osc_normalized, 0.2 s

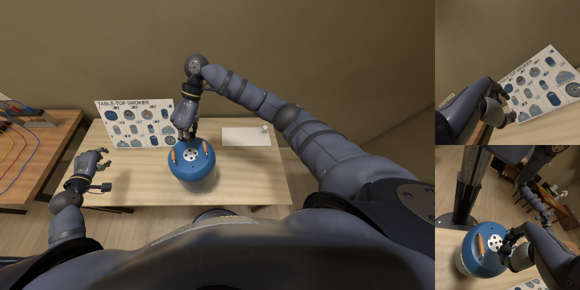R 428 31 379, 1 0 -100, -79 61 0, 21, tips 15 29 124, 24 65 125, 6 66 125, -10 43 56, -22 42 51. L 458 408 260, 58 0 -82, -82 0 -58, 17, tips 16 -25 124, 15 -69 125, 7 -44 74, -10 -40 65, -21 -40 59. Base. Head -10 60. Camera 116 -10 824, 49 -9 -87, -17 -98 0

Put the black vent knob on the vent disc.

[-0.142, 0.084, -0.100, -0.004, -0.001, 0.237, 0.86, 0.000, 0.000, 0.000, 0.000, 0.000, 0.000, 0.000, 0.000, 0.000, 0.000, 0.000, 0.000, 0.000, 0.000, 0.000, 0.000, 0.000, 0.000, 0.000, 0.000, 0.000, 0.66, 0.000, 0.000, 0.000, 0.000, 0.000, 0.000, 0.000, 0.000, 0.000, 0.000, 0.000, 0.000, 0.000, 0.000, 0.000, 0.000, 0.000, 0.000, 0.000, 0.000]
